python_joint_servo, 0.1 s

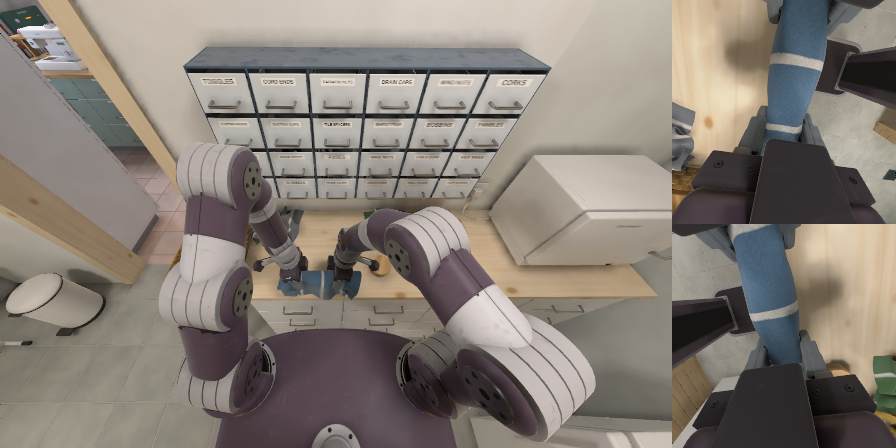R joints -28 -6 74 80 19 29 -78, 340 2 132, -1 17 -99, 100 0 -1, 43. L joints -8 30 9 133 48 11 -129, 336 123 133, -1 -15 -99, -100 -1 1, 46. Torso joints 806. Base. Head 0 52. Camera 18 10 826, 62 -1 -78, 0 -100 1
right.servo_j([-0.483, -0.107, 1.297, 1.394, 0.328, 0.502, -1.369])
right.gripper.move(0.043)
left.servo_j([-0.141, 0.524, 0.158, 2.316, 0.839, 0.195, -2.247])
left.gripper.move(0.046)
torso.move(0.806)
base.move(0.000, 0.000, 0.000)
head.move(0.000, 0.899)

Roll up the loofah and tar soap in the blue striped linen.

right.servo_j([-0.478, -0.111, 1.300, 1.396, 0.333, 0.503, -1.378])
right.gripper.move(0.040)
left.servo_j([-0.146, 0.525, 0.155, 2.317, 0.837, 0.193, -2.240])
left.gripper.move(0.043)
base.move(0.000, -0.037, 0.000)
head.move(0.002, 0.899)
